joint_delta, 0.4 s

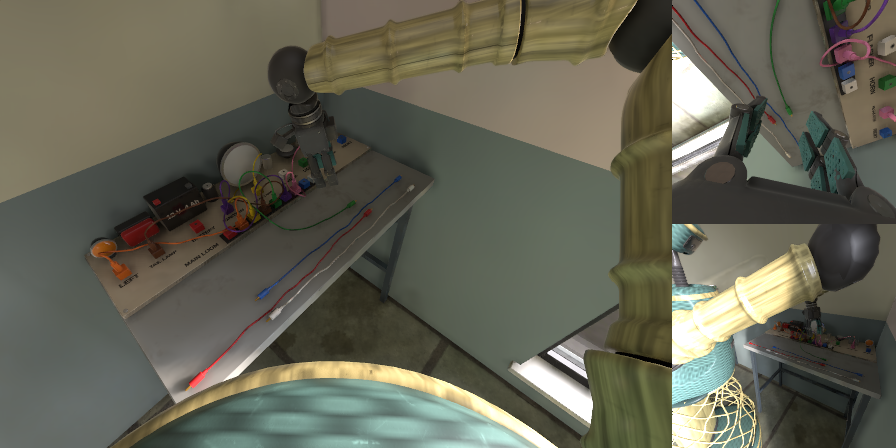R joints 119 19 71 107 -77 -85 -14, 671 45 166, 16 -20 -97, 98 10 14, 54. Torso joints 569. Base. Camera 130 2 567, 68 2 -73, 3 -100 0

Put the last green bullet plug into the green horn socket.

R506455453496434451402500 B500500500
